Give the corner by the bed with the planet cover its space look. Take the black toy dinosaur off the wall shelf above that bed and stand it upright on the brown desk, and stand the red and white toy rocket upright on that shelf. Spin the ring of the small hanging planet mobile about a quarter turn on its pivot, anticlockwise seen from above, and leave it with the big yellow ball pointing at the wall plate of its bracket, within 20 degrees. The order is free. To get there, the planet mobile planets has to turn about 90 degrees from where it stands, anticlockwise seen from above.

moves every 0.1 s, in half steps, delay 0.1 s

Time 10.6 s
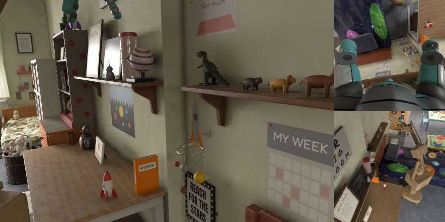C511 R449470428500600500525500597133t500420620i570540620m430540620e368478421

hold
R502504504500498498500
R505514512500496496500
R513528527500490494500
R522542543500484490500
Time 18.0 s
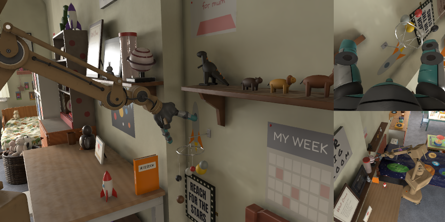C511 R510566511569562538431539560133t500420620i570540620m430540620e385492445

hold
R496498496502500502500t500504500i497498500m503498500
R491494490506502502500t500507500i494496500m506496500
R481486477510508504500t500510500i491495500m509495500
R472478465514512509500t500511499i491495499m509495499
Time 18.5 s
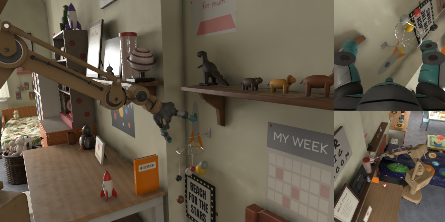C511 R509566510568561539431537562129t500425620i565537620m435537620e385491444

R462470454519514511500t500511499i491495499m509495499
R459464448523516513500t500510500i491495500m509495500
R463458448525518515500t500508501i490494501m510494501
R468456452525520515500t500501500i499500500m501500500
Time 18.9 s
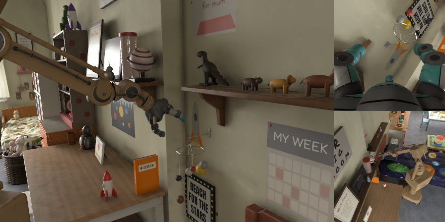C511 R502559500568561541436521574105t500437620i555531620m446531620e377485438

R478452457525520515500t500502500i499499500m501499500
R486450461527520515500t500507499i491495499m509495499
R494448464527518515500t500517499i479488497m521488497
R500450468525518515500t500502500i498499500m502499500
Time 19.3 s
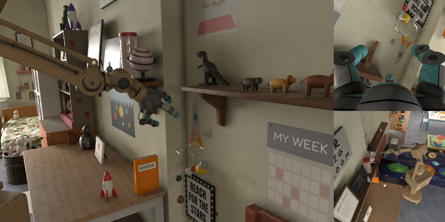C511 R497549492567561543447499585092t500443620i549528620m451528620e368479432

R507452474525520515500t500494500i507504500m493504500
R515454481525520517500
R525458489525518517500
R534464494525518515500t500498500
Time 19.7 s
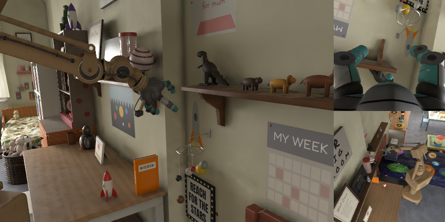C511 R499539487565561545460478589095t500441620i550529620m450529620e365478429

R538470500523518513500
R538474504519516513500
R532480504515512511500
R522486501512508507500
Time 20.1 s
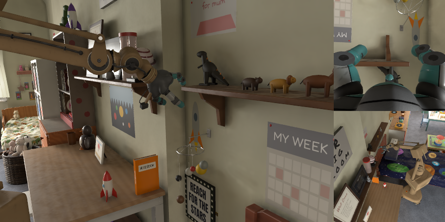C511 R507533487564561546474461588099t500440620i552530620m448530620e370479430

R512492501
R504496500502502500500
hold
R498500500
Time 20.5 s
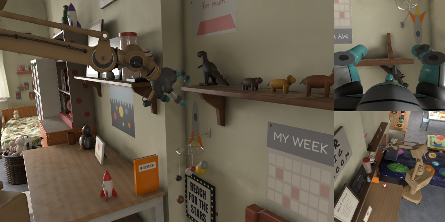C511 R510532487565560547477457587099t500440620i552530620m448530620e372481430

hold
hold
R500498500
R500492500e500492500
R500480500e500480500
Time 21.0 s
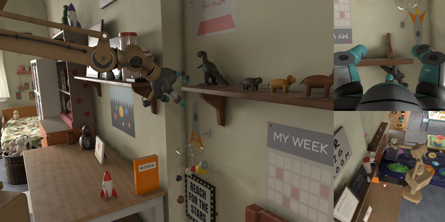C511 R509532487565560547477457587099t500440620i552530620m448530620e372481430

R498466500e500466500
R498454498e500458500
R498444498e498454500
R500446500e500456500
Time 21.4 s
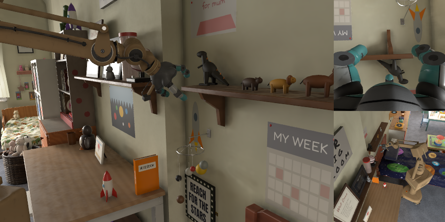C511 R509526487565560547477457587099t500440620i552530620m448530620e372475430

R500452500e500458500
R500460500e502458500
R500456500e500456500
R498454500e500456500
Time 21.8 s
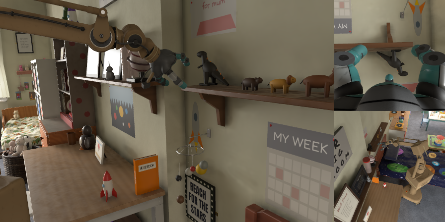C511 R509516487565560547477457587099t500440620i552530620m448530620e372465430

R498454500e500458500
R500460500e500460500
R500460500e502458500
R500458500e500456500
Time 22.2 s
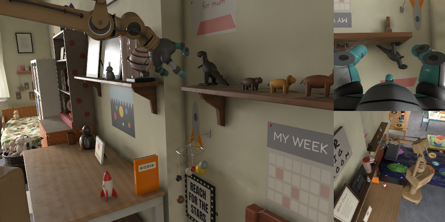C511 R509506487565560547477457587099t500440620i552530620m448530620e372457430

R498456500e500456500
R498456500e500458500
R500462498e502460500
R500472498e504460500
